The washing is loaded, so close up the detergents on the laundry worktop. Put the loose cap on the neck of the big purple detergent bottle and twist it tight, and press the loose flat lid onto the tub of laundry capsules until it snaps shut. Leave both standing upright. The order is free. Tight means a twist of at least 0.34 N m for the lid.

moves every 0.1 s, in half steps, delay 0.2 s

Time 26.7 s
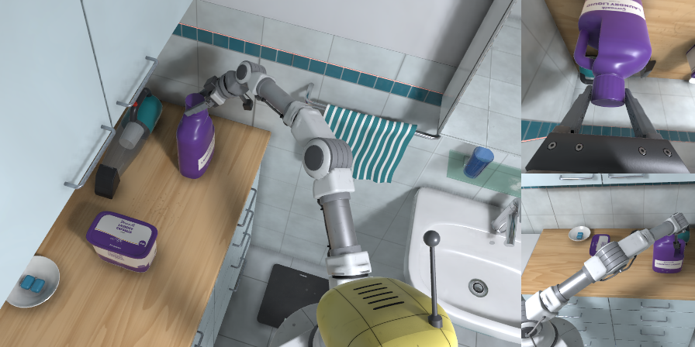C554 R472781505436574521469500405057e554721418

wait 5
R500508502500510498500
R502514502500522498500
R502516504500540498500
R502518504500554498500
R504518504500562498500
R504518504498564498500
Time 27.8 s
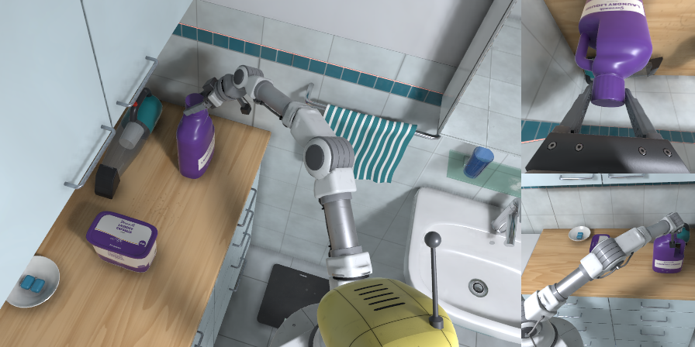C554 R472781505442574533450500413057e552712413

R506520502498564498500
R506520502498564498500
R508520502498566498500
R508520500498566498500
R508520500498566498500
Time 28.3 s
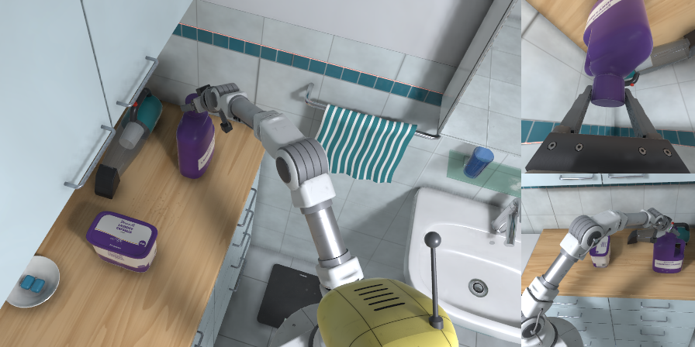C554 R473781507468574560412500453057e528705397

R510518498498566498500
R508518498498566500500
R508518498498564500500
R506518496498552500500
R504516496498536500500
